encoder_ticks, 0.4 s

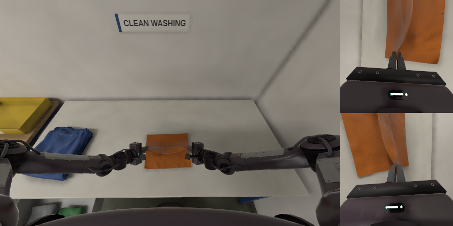R joints 60 44 -124 96 16 -29 13, 472 -118 901, 61 35 -71, 76 1 65, 4. L joints 58 49 -124 94 19 -18 10, 470 143 900, 59 -43 -68, -76 0 -66, 3. Torso joints 937. Base. Head 0 50. Camera 133 0 1644, 64 0 -77, 0 -100 0
2725,2547,634,3135,2228,1719,2191,4,2712,2603,635,3117,2260,1846,2167,3,937,0,0,2048,2047,2616

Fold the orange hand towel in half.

2634,2529,635,3093,2326,1723,2124,0,2610,2587,661,3076,2332,1856,2108,0,938,0,0,2048,2047,2616
